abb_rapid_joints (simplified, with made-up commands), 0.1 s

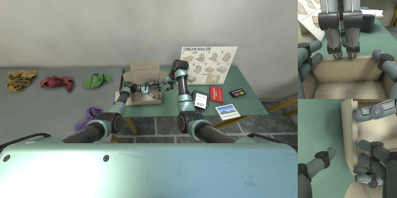R joints 30 -8 76 10 -105 -87, 560 -111 88, -2 29 -96, -6 96 29, 34, tips 0 -27 146, 12 25 146, -12 25 146. L joints 30 -9 43 73 -77 -21, 555 -83 87, 5 -98 -21, -99 -3 -11, 81, tips 0 50 145, 12 -48 147, -12 -48 146. Torso joints 766. Base. Head 0 60. Camera 115 1 711, 50 0 -87, 0 -100 0
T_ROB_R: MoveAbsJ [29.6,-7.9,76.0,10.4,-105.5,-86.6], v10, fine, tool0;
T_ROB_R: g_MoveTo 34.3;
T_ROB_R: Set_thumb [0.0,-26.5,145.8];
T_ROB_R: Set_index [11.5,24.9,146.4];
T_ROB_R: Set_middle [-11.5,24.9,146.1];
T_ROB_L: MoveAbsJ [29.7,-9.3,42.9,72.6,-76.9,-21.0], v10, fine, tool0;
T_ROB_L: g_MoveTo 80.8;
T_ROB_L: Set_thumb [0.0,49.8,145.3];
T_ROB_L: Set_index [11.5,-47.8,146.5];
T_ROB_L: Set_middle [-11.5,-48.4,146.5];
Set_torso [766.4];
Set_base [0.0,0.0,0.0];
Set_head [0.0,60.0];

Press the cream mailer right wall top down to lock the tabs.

T_ROB_R: MoveAbsJ [30.0,-7.5,75.3,10.8,-105.3,-86.6], v40, fine, tool0;
T_ROB_R: Set_index [11.5,25.3,146.4];
T_ROB_R: Set_middle [-11.5,25.0,146.0];
T_ROB_L: MoveAbsJ [30.0,-9.2,40.8,72.3,-75.7,-23.3], v150, fine, tool0;
T_ROB_L: g_MoveTo 65.7;
T_ROB_L: Set_thumb [0.0,46.5,146.1];
T_ROB_L: Set_index [11.5,-48.6,146.5];
T_ROB_L: Set_middle [-11.5,-46.8,146.7];
Set_torso [765.5];
Set_base [0.1,0.0,0.0];
Set_head [0.0,59.9];
